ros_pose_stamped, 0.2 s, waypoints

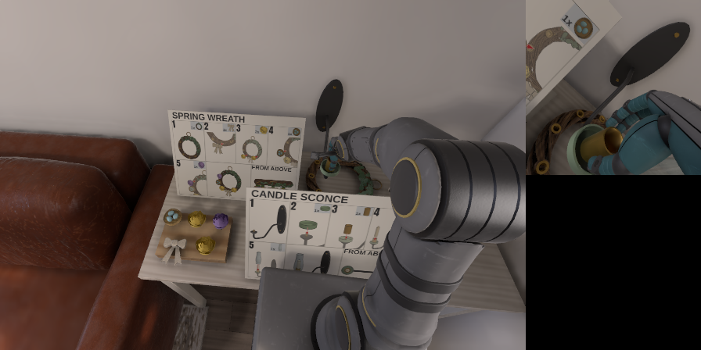R 496 19 193, 0 -1 -100, 100 -6 0, 38, tips 13 14 104, 18 64 105, 3 64 105. Base. Camera 11 168 776, 57 7 -82, 12 -99 0
pose: {position: {x: 0.4958, y: 0.0191, z: 0.1933}, orientation: {x: 0.727, y: 0.686, z: -0.005, w: 0.002}}
gripper: {position: 0.0375}
thumb: {thumb_x: 0.0127, thumb_y: 0.0140, thumb_z: 0.1045}
index: {index_x: 0.0176, index_y: 0.0642, index_z: 0.1052}
middle: {middle_x: 0.0032, middle_y: 0.0642, middle_z: 0.1053}
base: {forward: 0.0000, left: 0.0000, turn_left: 0.000}

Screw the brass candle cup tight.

pose: {position: {x: 0.4959, y: 0.0190, z: 0.1937}, orientation: {x: 0.657, y: 0.754, z: -0.003, w: -0.001}}
thumb: {thumb_x: 0.0126, thumb_y: 0.0140, thumb_z: 0.1045}
index: {index_x: 0.0176, index_y: 0.0640, index_z: 0.1052}
middle: {middle_x: 0.0033, middle_y: 0.0643, middle_z: 0.1053}
base: {forward: 0.0001, left: -0.0001, turn_left: 0.000}
